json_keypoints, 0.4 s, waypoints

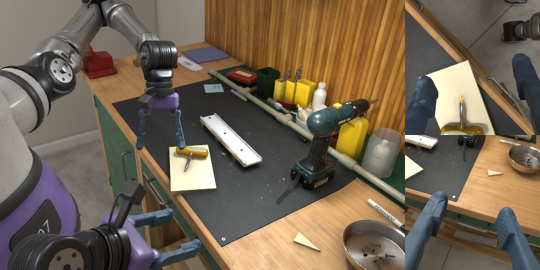R 431 9 1071, 44 77 -47, 81 -57 -17, 56. L 288 310 1016, 9 -33 -94, -97 -26 0, 85. Camera 571 -353 1513, -22 81 -55, 97 26 0
{"right": {"points": [377.5, -83.0, 1127.1, 400.1, 30.4, 1077.6, 461.1, -12.4, 1065.0]}, "left": {"points": [277.8, 349.5, 1128.6, 237.2, 296.1, 1016.0, 339.0, 323.1, 1015.8]}}

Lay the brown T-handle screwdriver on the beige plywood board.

{"done": true}
